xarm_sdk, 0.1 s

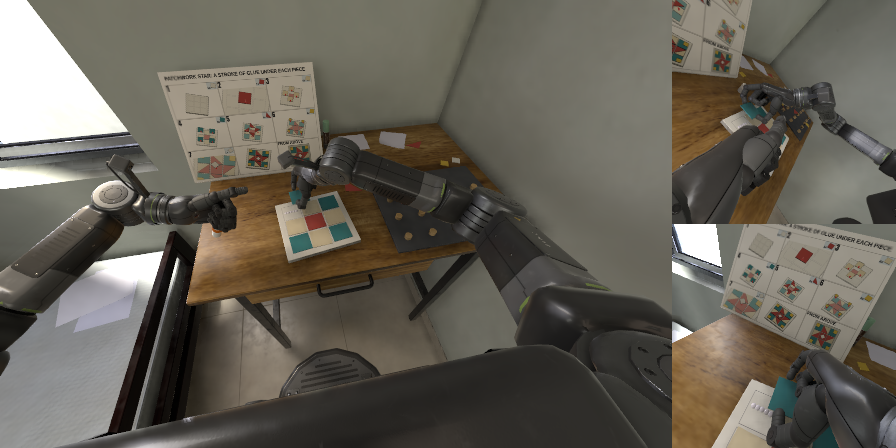R 521 21 1023, -6 40 -92, 99 15 0, 28, tips 17 18 107, 16 77 108, 7 45 64, -10 42 58, -22 41 52. L 372 135 1109, -71 -69 -17, -71 68 20, 0, tips 54 -100 78, 23 -47 56, 6 -37 54, -12 -35 50, -28 -39 63. Base. Head -10 52. Camera 67 -12 1472, 60 -11 -79, -17 -98 0
right.set_servo_cartesian([520.6, 21.2, 1022.8, 180.0, -23.6, 98.7])
right.set_gripper_position(248)
right.move_thumb(16.9, 17.8, 106.9)
right.move_index(16.4, 76.8, 108.1)
right.move_middle(6.6, 44.7, 64.4)
right.move_ring(-10.4, 41.6, 57.7)
right.move_little(-21.5, 41.1, 52.2)
left.set_servo_cartesian([372.3, 134.9, 1109.3, 129.0, -74.8, -83.6])
left.set_gripper_position(0)
left.move_thumb(54.3, -99.8, 77.7)
left.move_index(22.8, -46.7, 56.4)
left.move_middle(5.8, -37.4, 54.4)
left.move_ring(-12.0, -35.1, 50.0)
left.move_little(-27.7, -38.6, 62.5)
base.move(0.0, 0.0, 0.0)
head.move(-10.1, 52.0)

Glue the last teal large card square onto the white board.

right.set_servo_cartesian([509.2, 33.9, 1012.2, 180.0, -23.5, 98.4])
right.set_gripper_position(113)
right.move_thumb(16.8, 22.3, 105.7)
right.move_index(17.0, 71.7, 106.8)
right.move_middle(6.6, 44.2, 64.6)
right.move_ring(-10.6, 41.8, 57.5)
right.move_little(-20.9, 41.0, 52.3)
left.set_servo_cartesian([372.2, 134.8, 1109.3, 129.0, -74.7, -83.6])
left.move_thumb(54.3, -99.8, 77.8)
left.move_index(22.9, -48.6, 55.2)
left.move_middle(5.5, -41.5, 54.5)
left.move_ring(-12.5, -37.2, 47.4)
left.move_little(-27.9, -39.8, 60.6)
head.move(-10.0, 51.9)
